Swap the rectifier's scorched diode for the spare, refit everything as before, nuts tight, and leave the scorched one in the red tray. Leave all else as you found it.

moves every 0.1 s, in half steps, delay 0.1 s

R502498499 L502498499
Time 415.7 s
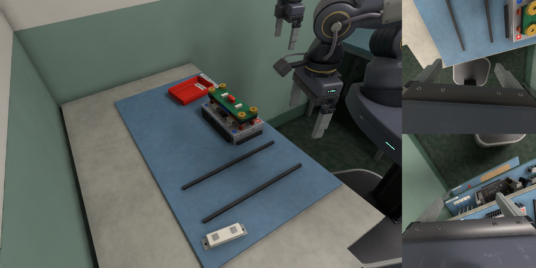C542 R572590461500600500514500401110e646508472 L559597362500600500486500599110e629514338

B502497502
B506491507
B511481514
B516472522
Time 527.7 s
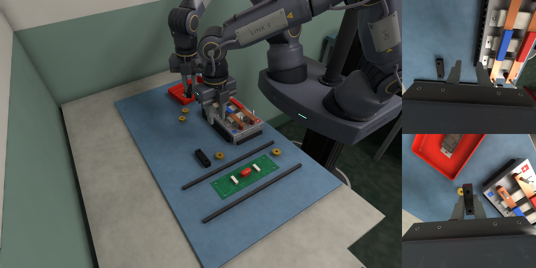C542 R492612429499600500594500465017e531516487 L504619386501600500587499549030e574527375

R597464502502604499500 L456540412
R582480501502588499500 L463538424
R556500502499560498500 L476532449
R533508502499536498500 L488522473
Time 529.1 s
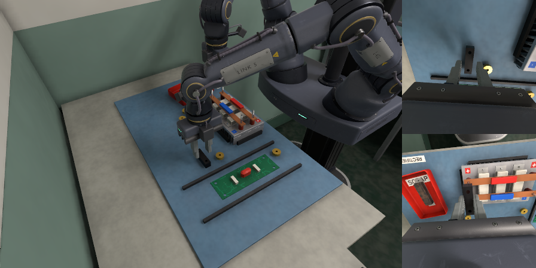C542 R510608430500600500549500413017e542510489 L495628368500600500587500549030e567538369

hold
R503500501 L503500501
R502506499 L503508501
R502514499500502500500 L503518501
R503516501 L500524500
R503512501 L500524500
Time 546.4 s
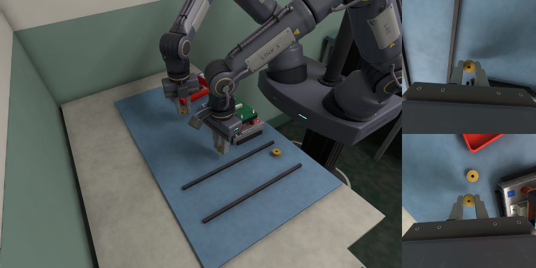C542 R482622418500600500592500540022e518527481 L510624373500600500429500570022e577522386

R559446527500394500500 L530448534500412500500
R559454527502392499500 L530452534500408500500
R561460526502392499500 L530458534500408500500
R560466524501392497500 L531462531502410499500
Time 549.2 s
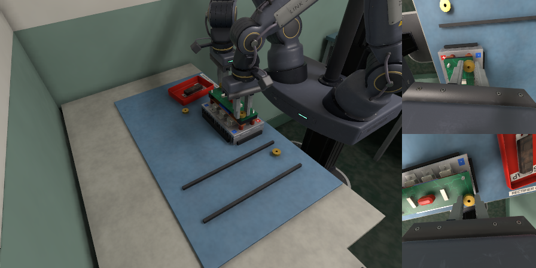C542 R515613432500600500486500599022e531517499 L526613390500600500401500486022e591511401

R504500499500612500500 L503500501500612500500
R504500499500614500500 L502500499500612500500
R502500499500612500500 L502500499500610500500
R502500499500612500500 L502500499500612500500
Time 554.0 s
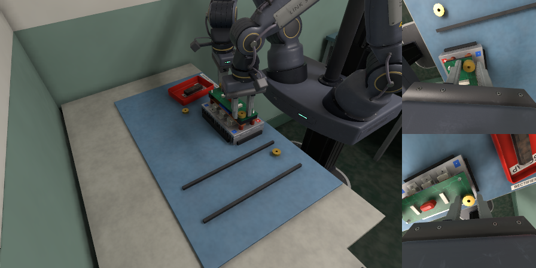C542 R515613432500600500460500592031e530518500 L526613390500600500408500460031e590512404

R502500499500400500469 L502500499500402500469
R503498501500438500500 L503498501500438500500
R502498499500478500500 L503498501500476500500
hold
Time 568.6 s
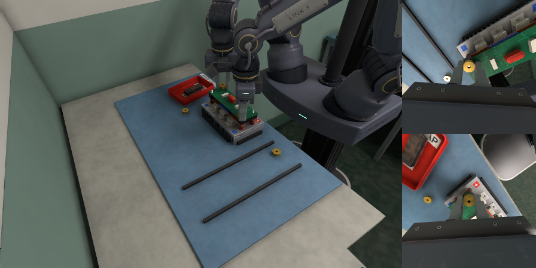C542 R515614432500600500596500471022e539512493 L526614390500600500529500596022e592514380

R503498501500612500500 L501500502500612500500
R503498501501610502500 L501500502500610500500
R503498501501610502500 L501500502500610500500
R503498501500610500500 L501500502500610500500
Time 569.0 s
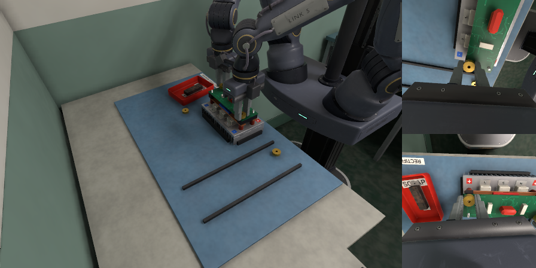C542 R515614432500600500541500409022e542510490 L526614390500600500591500541022e592516374

R503498501500610500500 L501500502500610500500
R502498499500612500500e505498492 L501500502500610500500
R502498499500614500500 L501500502500612500500
R502498499500610500500 L503500501500612500500
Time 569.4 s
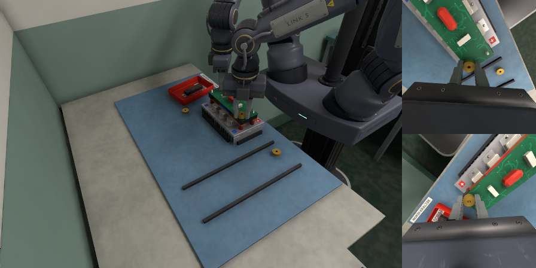C542 R515614432500600500458500409022e544509489 L526614390500600500591500459022e591519367

R502498499500610500500 L503500501500610500500
R503498501500612500500 L503500501500612500500
R503498501500606500510 L503500501500606500510
R503498501500564500509 L503500501500564500509
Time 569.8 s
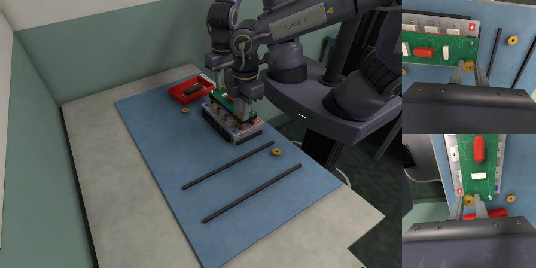C542 R515614432500600500405500469022e547508486 L525614390500600500531500405022e591522361

R502498499500516500500 L503500501500516500500
R502498499500458500500 L503500501500458500500
R503498501500410500500 L503498501500410500500
R501498502500390500500 L503498501500390500500
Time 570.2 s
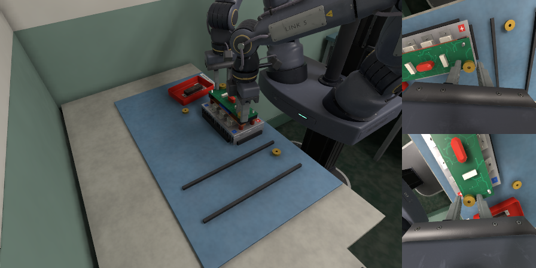C542 R515614432500600500407500464031e546508487 L526614390500600500536500407031e591521363

R501498502500390500500 L501498502500390500500
R503500501500388500500 L500498500500388500500
R503500501500388500500 L502498499500388500500
R503498501500388500500 L503498501500388500500
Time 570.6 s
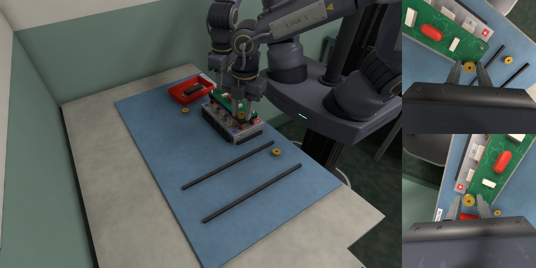C542 R515614432500600500464500407031e543509489 L526614390500600500594500465031e591518369

R502498499500388500500 L503498501500388500500
R500500500500388500500 L503498501500388500500
R500500500500388500500 L500500500500388500500
R503498501500390500500 L500500500500390500500e497488537
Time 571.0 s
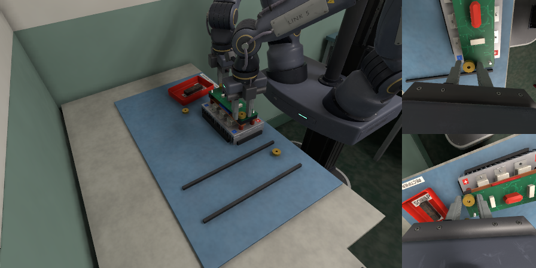C542 R515614432500600500546500411031e541511491 L526614390500600500589500546031e592515375

R503498501500388500500 L503498501500388500500
R503498501500390500500 L503498501500390500500
R502500499500390500500 L502500499500390500500
R502500499500388500500 L503500501500388500500
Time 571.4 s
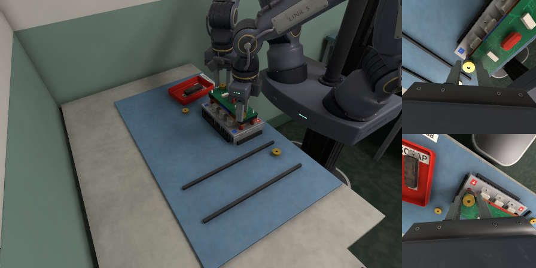C542 R515614432500600500597500476031e538512493 L526614390500600500523500597031e591513383

R503498501500388500500e482512513 L503498501500390500500
R503498501500390500500 L503498501500390500500
R500498500500390500500 L502498499500390500500
R502498499500388500500 L502498499500390500500
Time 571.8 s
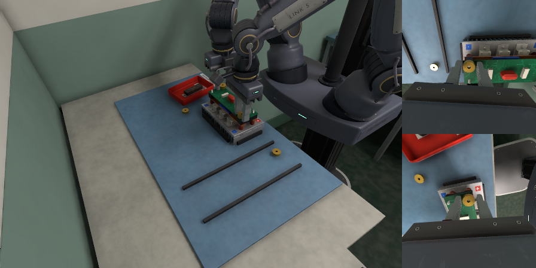C542 R515614432500600500582500557031e535515496 L526614390500600500443500582031e591512390

R503500501500390500500 L502500499500390500500
R503500501500388500500 L501500502500388500500
R502498499498386501500 L501498502501388502500
R502498499498390501500 L503498501500390500500
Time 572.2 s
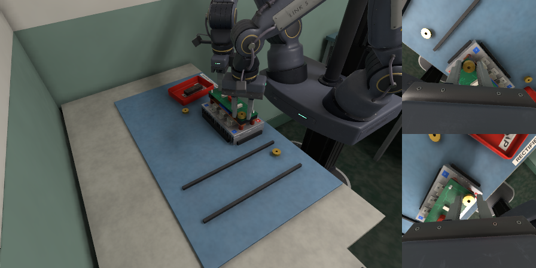C542 R515614432500600500522500598031e532516498 L526614390500600500402500522031e590512396

R503500501500390500500 L504498499500388500500
R503500501500392500500 L502500499500392500500
R502498499500398500469 L502500499500400500469
R502498499500436500500 L502498499500436500500
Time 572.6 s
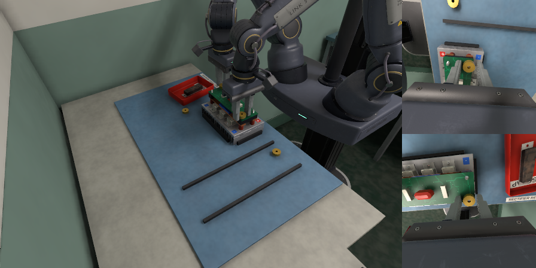C542 R515614432500600500435500576031e528520501 L526614390500600500424500435031e589513407

R502498499500476500500 L503498501501476502500
hold
hold
hold
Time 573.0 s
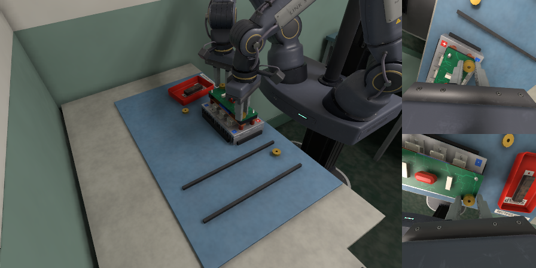C542 R515614432500600500421500562031e527520501 L526614390500600500439500421022e589513408

hold
hold
hold
hold
hold
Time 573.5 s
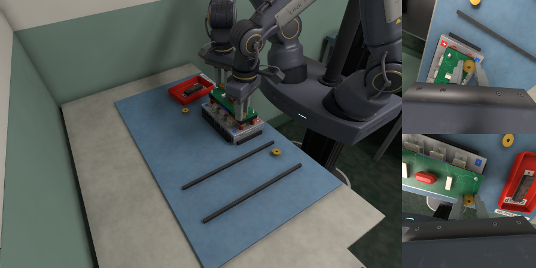C542 R515614432500600500421500562022e527520501 L526614390500600500438500421022e589513408

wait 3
R504500499
hold
hold
R504500499500548500500 L502500499500548500500
R504500499500598500500 L503500501500598500500
R504500499501616502500 L502500499500618500500
R504500499501618502500e513488489 L502500499500618500500
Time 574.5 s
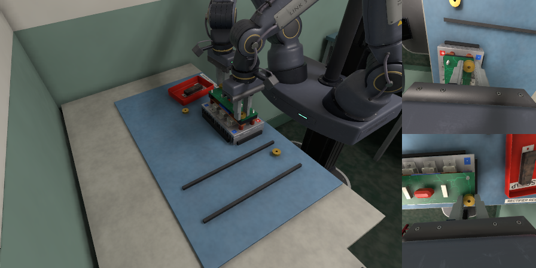C542 R515614432500600500458500591022e529518500 L526614390500600500409500458022e590512404

R504500499500618500500 L502500499500616500500
R504500499500616500500 L502498499500614500500
R504500499500618500500 L502500499500618500500
R504500499500618500500 L502500499500618500500
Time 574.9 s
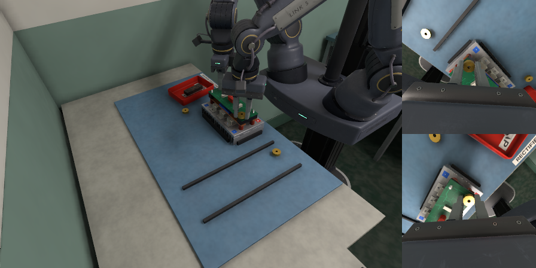C542 R515614432500600500553500585022e534515497 L526614390500600500415500553022e591512392

R504500499500620500500 L502498499500618500500
R504500499500618500500 L500498500500616500500
R504500499500616500500 L500498500500616500500
R504500499500618500500 L500498500500618500500e500506472
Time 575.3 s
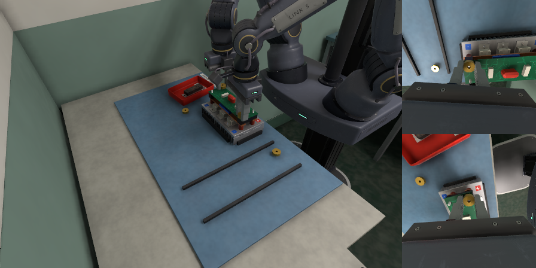C542 R515614432500600500599500511022e537513494 L526614390500600500490500599022e591513384

R504500499500614500500 L500498500500614500500
R504500499501618502500 L501498502500618500500
R504500499501616502500 L501498502500616500500
R504498499500618500500 L501498502500616500500
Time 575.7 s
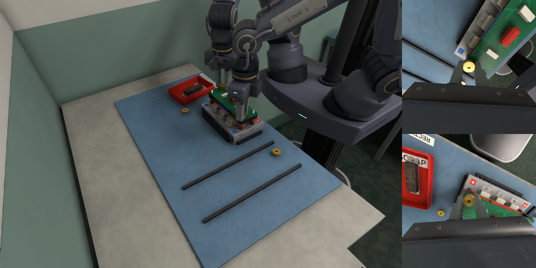C542 R515614432500600500572500430022e540511492 L526614390500600500570500571022e591515377

R504498499500618500500 L501498502500616500500
R504498499500620500500 L501498502500620500500
R504498499500620500500 L503498501502620499500
R504500499498622501500 L503500501502620499500
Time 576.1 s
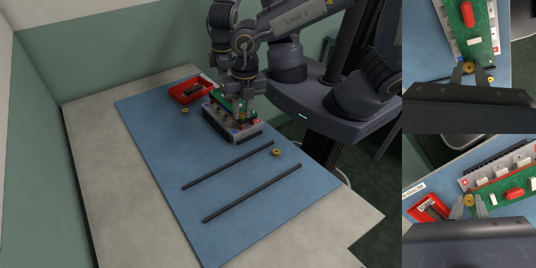C542 R515614432500600500493500400025e543510489 L526614390500600500600500493024e591517371

R502500499499622503500 L502500499501622502500
R502498499500612500500e507498491 L502500499501612502500
R502498499500572500500 L502500499500572500500
hold
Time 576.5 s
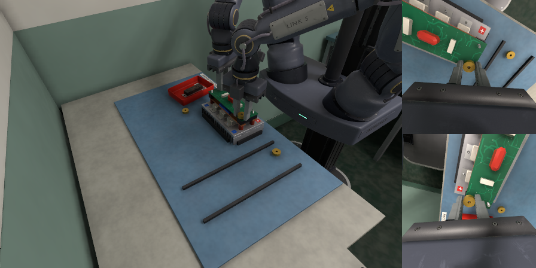C542 R515614432500600500428500431024e545509487 L526614390500600500569500428024e591520365

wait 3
R501498502
hold
hold
R501498502500502500510 L503500501500502500510
R501498502500502500507 L503500501500502500507
hold
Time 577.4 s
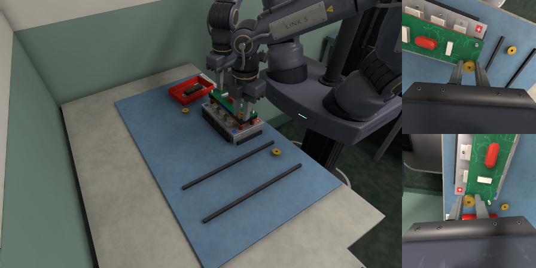C542 R515614432500600500426500432025e545509488 L526614390500600500568500426024e591520365

hold
hold
hold
R501492502 L500490500
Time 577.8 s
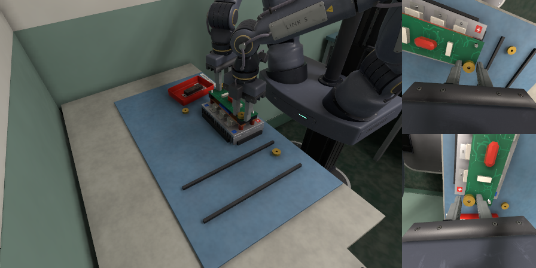C542 R515614432500600500426500433031e545509488 L526614390500600500567500426031e591520365

R501478502 L500474500
R493470498500484500500 L509468496500484500500
R477470496500454500500 L523472487500454500500
R459482494500426500500 L531484475500426500500
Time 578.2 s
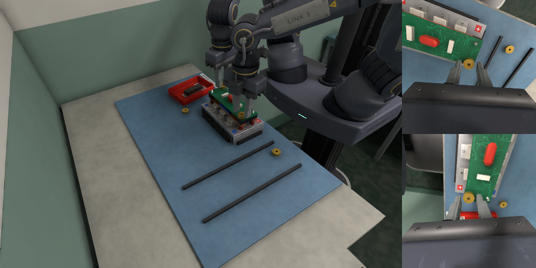C542 R513609432500600500432500426031e546509489 L527609389500600500574500432031e595518366

R448496492500406500500 L538494471500406500500
R443506492500398500500 L542506469500398500500
R441512492500396500500 L543512467500396500500
R442518494500394500500 L545518466500396500500
